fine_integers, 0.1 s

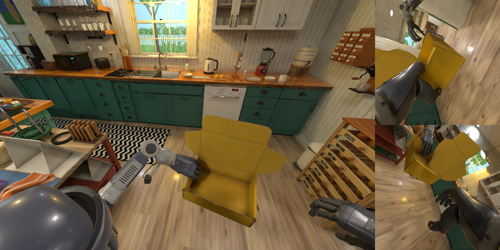R 424 -267 191, 37 9 -92, 41 88 25, 56, tips 15 11 124, 21 82 125, 4 82 125, -13 83 122, -27 85 109. L 446 170 122, 46 -21 -86, 10 98 -18, 3, tips 11 -37 121, 21 -56 124, 4 -55 126, -13 -55 122, -29 -57 110. Base. Head 26 36. Camera 113 37 655, 73 35 -58, 43 -90 0
42378,-26726,19131,6533,27007,2487,5584,1509,1135,12441,2121,8226,12518,361,8212,12481,-1282,8284,12196,-2722,8483,10893,44597,17003,12190,758,26359,-2798,344,1104,-3674,12120,2103,-5574,12359,419,-5461,12626,-1252,-5480,12181,-2871,-5716,10960,0,0,0,4482,6199

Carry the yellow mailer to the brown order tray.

42324,-26726,19152,6528,26994,2477,5618,1544,1123,12430,2147,8249,12518,363,8228,12485,-1283,8342,12191,-2725,8548,10923,44542,16995,12237,743,26346,-2857,0,1260,-5780,11216,2036,-4374,11838,471,-4489,12136,-1176,-4917,11922,-2824,-5582,10924,5340,1330,739,4479,6199
